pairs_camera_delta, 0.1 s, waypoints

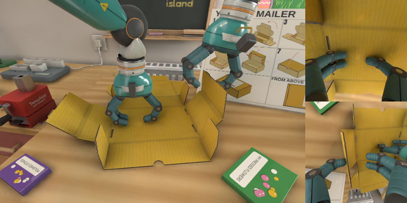R 126 -35 362, -21 84 50, -98 -13 -18, 41, tips 0 -30 130, 12 28 131, -12 29 131. L -46 56 408, 0 85 53, 100 -4 7, 40, tips 0 29 129, 12 -28 130, -12 -28 130. Base. Head 0 32. Camera 266, 0 -85 -53

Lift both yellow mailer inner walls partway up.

R: position x=-17 y=-24 z=-14 rotation rx=+0.2 ry=+0.1 rz=-0.3 grip=-2 thumb thumb_x=+0 thumb_y=+2 thumb_z=+0 index index_x=+0 index_y=+0 index_z=+0 middle middle_x=+0 middle_y=+0 middle_z=+0 | L: position x=+0 y=+5 z=+3 rotation rx=-0.1 ry=+0.4 rz=-0.2 grip=+1 thumb thumb_x=+0 thumb_y=+0 thumb_z=+0 index index_x=+0 index_y=+0 index_z=+2 middle middle_x=+0 middle_y=+0 middle_z=+1 | base forward=+0 left=+0 turn_left=+0.0 | head pan=+0.4 tilt=-0.5
